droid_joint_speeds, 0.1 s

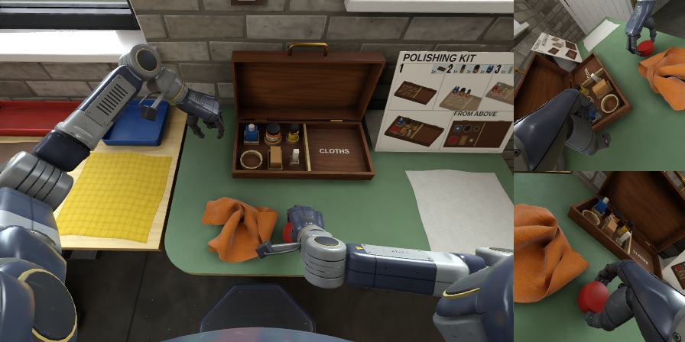R joints 66 43 -143 122 -13 -82 87, 302 -99 32, 0 0 -100, 100 0 0, 54, tips 15 12 124, 24 81 125, 7 80 125, -10 41 66, -21 39 59. L joints 34 64 -69 64 92 -81 -69, 541 129 143, 0 0 -100, 2 100 0, 19, tips 15 -23 124, 15 -70 126, 6 -44 74, -10 -40 66, -21 -39 60. Torso joints 631. Base. Head 0 59. Camera 102 0 677, 52 0 -86, 0 -100 0

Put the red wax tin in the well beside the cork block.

[-0.01, 0.00, 0.03, 0.05, 0.02, -0.04, -0.03, 0.62, -0.002, 0.043, -0.010, 0.002, -0.026, -0.010, 0.000, -0.027, -0.012, 0.000, 0.000, 0.000, 0.000, 0.000, 0.000, 0.00, 0.00, 0.00, 0.00, 0.00, 0.00, 0.00, 0.81, 0.000, 0.000, 0.000, 0.000, 0.000, 0.000, 0.000, 0.000, 0.000, 0.000, 0.000, 0.000, 0.000, 0.000, 0.000, 0.000, 0.000, 0.000, 0.00, 0.00, 0.00]
